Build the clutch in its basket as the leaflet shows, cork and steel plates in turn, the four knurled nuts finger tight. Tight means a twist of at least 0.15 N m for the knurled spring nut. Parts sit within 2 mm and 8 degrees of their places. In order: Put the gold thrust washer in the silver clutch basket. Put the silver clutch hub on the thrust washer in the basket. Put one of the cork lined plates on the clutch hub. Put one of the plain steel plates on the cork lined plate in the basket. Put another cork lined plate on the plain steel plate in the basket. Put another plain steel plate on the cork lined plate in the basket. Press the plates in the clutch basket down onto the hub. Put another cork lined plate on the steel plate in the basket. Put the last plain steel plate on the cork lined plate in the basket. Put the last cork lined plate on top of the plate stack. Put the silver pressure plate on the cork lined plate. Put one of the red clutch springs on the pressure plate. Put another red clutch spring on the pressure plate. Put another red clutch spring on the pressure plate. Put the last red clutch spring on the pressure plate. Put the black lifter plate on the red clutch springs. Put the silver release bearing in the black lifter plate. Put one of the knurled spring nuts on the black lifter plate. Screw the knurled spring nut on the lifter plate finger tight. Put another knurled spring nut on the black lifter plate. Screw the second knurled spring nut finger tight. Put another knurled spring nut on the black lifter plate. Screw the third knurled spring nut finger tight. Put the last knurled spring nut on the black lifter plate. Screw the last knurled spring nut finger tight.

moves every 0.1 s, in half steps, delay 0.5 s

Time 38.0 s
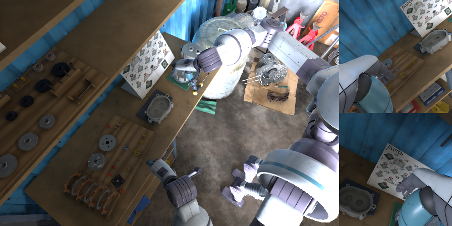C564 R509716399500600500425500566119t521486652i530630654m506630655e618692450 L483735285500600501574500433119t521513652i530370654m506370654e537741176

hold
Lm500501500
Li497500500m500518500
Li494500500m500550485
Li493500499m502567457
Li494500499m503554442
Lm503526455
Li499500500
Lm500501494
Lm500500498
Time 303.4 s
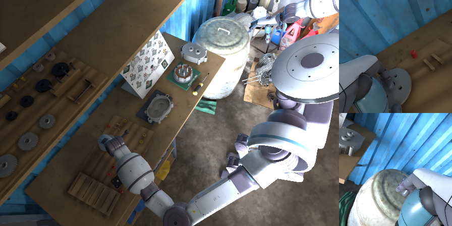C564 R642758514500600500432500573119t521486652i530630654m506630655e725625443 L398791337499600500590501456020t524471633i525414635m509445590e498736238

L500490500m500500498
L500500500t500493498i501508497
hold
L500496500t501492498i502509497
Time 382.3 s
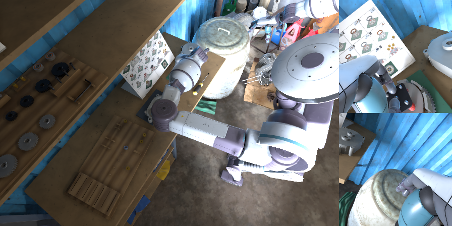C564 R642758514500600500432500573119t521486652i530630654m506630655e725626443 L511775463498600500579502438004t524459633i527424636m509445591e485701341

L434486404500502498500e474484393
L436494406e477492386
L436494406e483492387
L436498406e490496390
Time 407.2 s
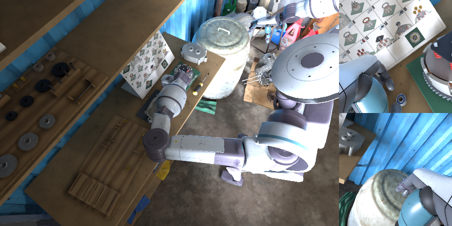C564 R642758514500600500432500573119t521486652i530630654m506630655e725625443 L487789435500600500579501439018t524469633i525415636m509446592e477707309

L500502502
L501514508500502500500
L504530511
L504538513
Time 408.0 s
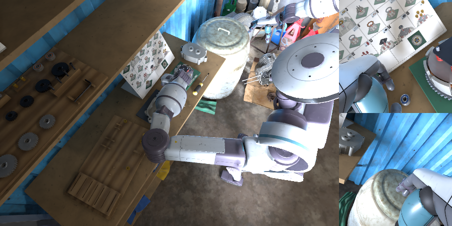C564 R642758514500600500432500573119t521486652i530630654m506630655e725626443 L488786433500600500579500439018t524469633i525415636m509446592e477704308

hold
L500500500
hold
Lt500498500i500502500
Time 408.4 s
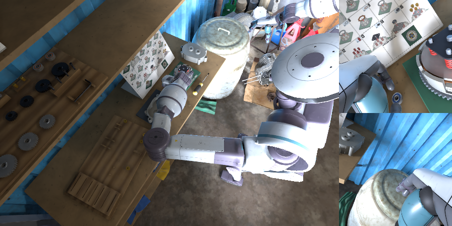C564 R642758514500600500432500573119t521486652i530630654m506630655e725626443 L488794436500600500578500438018t524469633i525415636m509446592e478709311

Lt500495500i501505500
L500500502i501505500
Li501505500
Li500505500
Lt500499500i500505500
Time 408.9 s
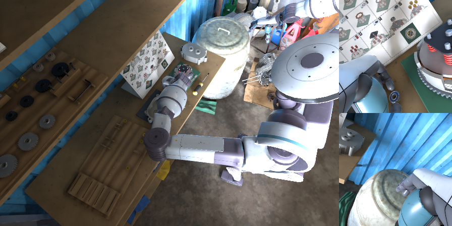C564 R642758514500600500432500573119t521486652i530630654m506630655e725625443 L489796436500600500578500438018t524469633i525415636m509446592e478710311

Lt500502499i500501499
Lt501499498i501503498m500500498
Lt501495498i501505497m500501496
hold
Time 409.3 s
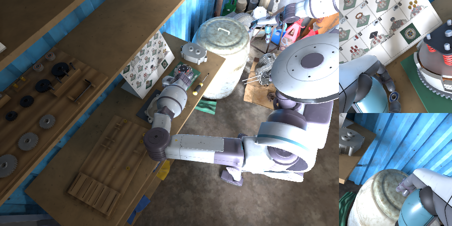C564 R642758514500600500432500573119t521486652i530630654m506630655e725625443 L489796436500600500578500438011t524464633i526420636m509446592e478710311

Lt500493498i501506498m500500496
Lm500500496
Li501506498m500500496
Lm500500496
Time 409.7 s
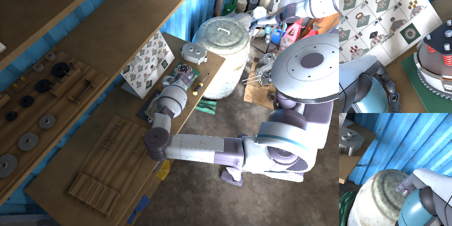C564 R642758514500600500432500573119t521486652i530630654m506630655e725625443 L489796436500600500578500438011t524465633i526422635m509446592e478710311

Lm500500496
L500500500m500500496
L500496500
L500490500m500499498
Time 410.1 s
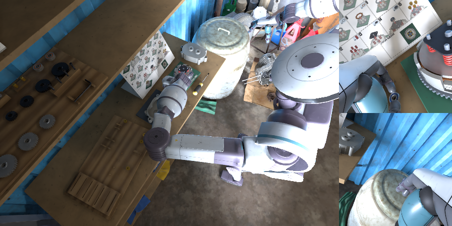C564 R642758514500600500432500573119t521486652i530630654m506630655e725625443 L489796436500600500578500438008t524464633i527423635m509446587e478710311

L500482500
L500476500t500496499i500504499m500498498
L500470500t500498499i500503499m500499499
L500470500m500499501
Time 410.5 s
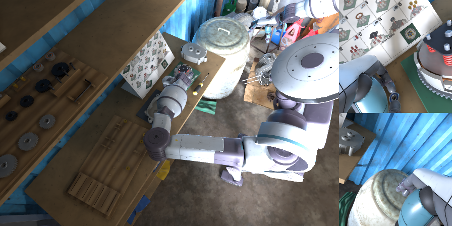C564 R642758514500600500432500573119t521486652i530630654m506630655e725625443 L489796436500600500578500438008t524463633i527423635m509446582e478710311

L500480500m500500502e498480500
Le500490502
hold
hold
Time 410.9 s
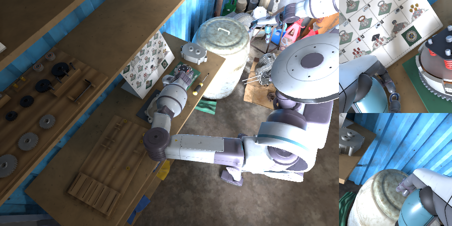C564 R642758514500600500432500573119t521486652i530630654m506630655e725625443 L489792436500600500579500438009t524463633i526423635m509445580e478708311

L503484504
L508464509
L518448523t501497499m500500501e500470520
L533444539502500498500e503468538
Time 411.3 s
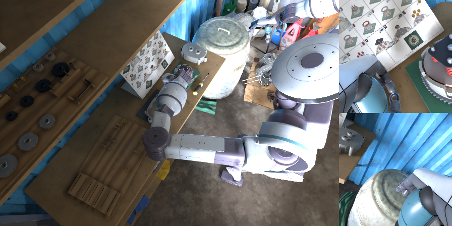C564 R642758514500600500432500573119t521486652i530630654m506630655e725625443 L489788436500600500578500438009t524464633i526424635m509444580e477705311

L547444556m500501500e508474557
L553448566500500498500t500496499m500500499e512478567
L559456568500500498500t500495499i501504499e518482576
L559460568501498496500m500499499e520486576
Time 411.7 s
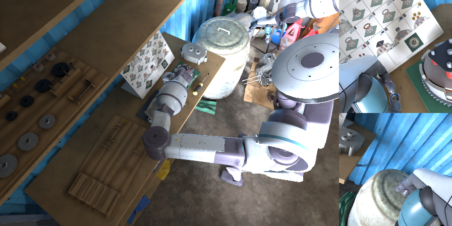C564 R642758514500600500432500573119t521486652i530630654m506630655e725626443 L489785437500600500578500438009t524464633i526424635m509445581e477704311

L555470569t500496498e521492571
L550492560502498498500e522502567
L532512539m500501501e516510544
L513530516502500500500e508518519
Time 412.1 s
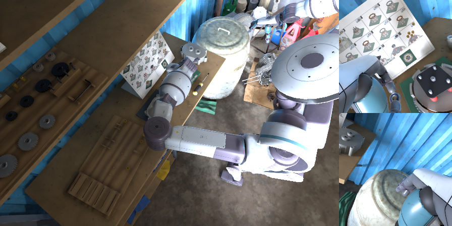C564 R642757514500600500432500573119t521486652i530630654m506630655e725625443 L496775445501600501578500438009t525464633i526424635m509445581e479699322

L502526502
Li500503499
hold
hold
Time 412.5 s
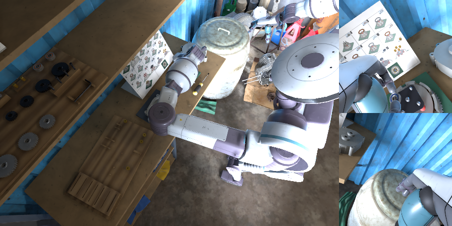C564 R642758514500600500432500573119t521486652i530630654m506630655e725625443 L510768461503600502579498439009t524464634i527424636m509444580e483697337

hold
hold
L500502502499500496500
L500502502499500492500
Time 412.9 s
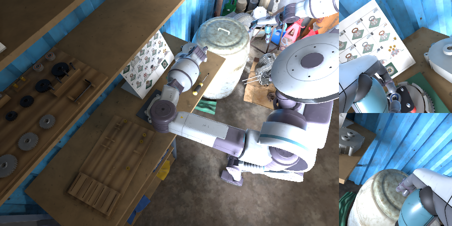C564 R642758514500600500432500573119t521486652i530630654m506630655e725625443 L511772463503600502579499439009t524464633i527424636m509445581e484699339

L500502502
L498502502
hold
L500502500
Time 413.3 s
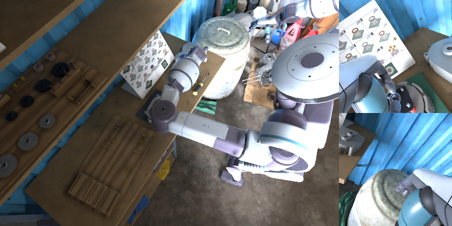C564 R642758514500600500432500573119t521486652i530630654m506630655e725625443 L511772463503600503579499439009t524464633i526424636m509445581e484699339

hold
hold
hold
L498500498
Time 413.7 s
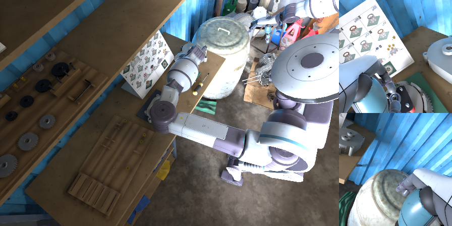C564 R642758514500600500432500573119t521486652i530630654m506630655e725625443 L512773463507600502579496439009t524464633i526424636m509445581e484700339

hold
L500502498
hold
hold
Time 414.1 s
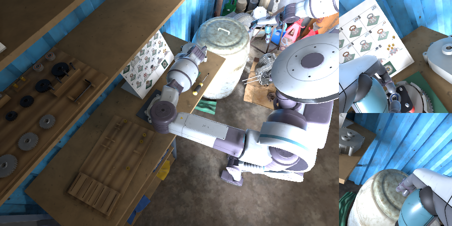C564 R642758514500600500432500573119t521486652i530630654m506630655e725625443 L512773463507600502579496439009t524464633i526424636m509445581e484701339

hold
hold
hold
L498502502
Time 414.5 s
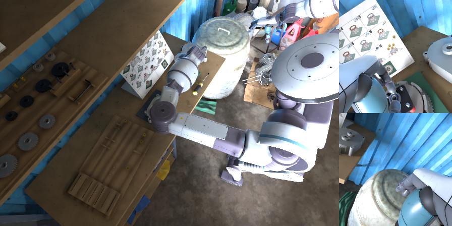C564 R642758514500600500432500573119t521486652i530630654m506630655e725625443 L511773463507600502579496439009t524464633i526424636m509445581e484701339

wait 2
Lt501496499
L500502500
L502502500
hold
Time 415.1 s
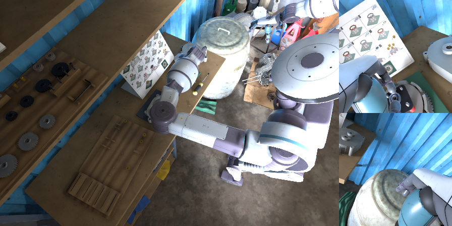C564 R642758514500600500432500573119t521486652i530630654m506630655e725625443 L511773463507600502579496439009t524464633i526424636m509445581e484701339

L500500502
hold
L500500500
hold
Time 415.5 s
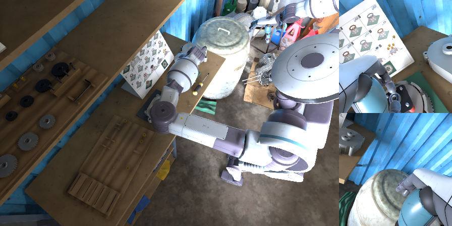C564 R642758514500600500432500573119t521486652i530630654m506630655e725625443 L511773463507600502579496439009t524464633i526424636m509445581e484701339

hold
L500502500
L500504500
L500504498
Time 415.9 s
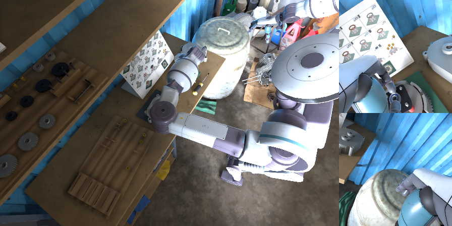C564 R642758514500600500432500573119t521486652i530630654m506630655e725625443 L512774463507600502579496439009t524464634i526424636m509445581e484701339

L500504498
hold
L500502500
hold
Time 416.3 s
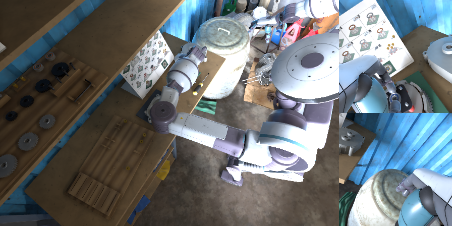C564 R642758514500600500432500573119t521486652i530630654m506630655e725625443 L512774463507600502579496439009t524464634i526424636m509445581e484701339

hold
Lt501495498i501504498
L500500500t501494498i501505498m500499499
Lt501493498m500499498
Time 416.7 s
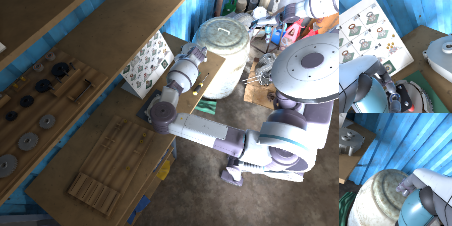C564 R642758514500600500432500573119t521486652i530630654m506630655e725625443 L512774463507600502579496439009t524464633i526424636m509445581e484702339

Lt501496498i501504498
Lm500501500
hold
Li500503499m500500502
L502500498t500496499
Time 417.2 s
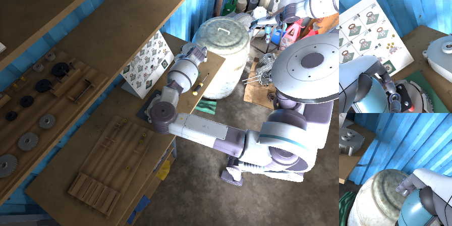C564 R642758514500600500432500573119t521486652i530630654m506630655e725625443 L512774463507600502579496439009t525464633i527424636m509445581e484702339

hold
hold
hold
L500500500t500498499i500502499
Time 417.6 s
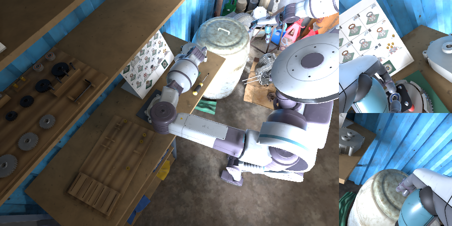C564 R642758514500600500432500573119t521486652i530630654m506630655e725625443 L512774463507600502579496439009t525464633i527424635m509445580e484702339

Lt500500499i500501500
Lt500501500i500499500
Lt500501500
Lt500502500i500498500
Li500498500
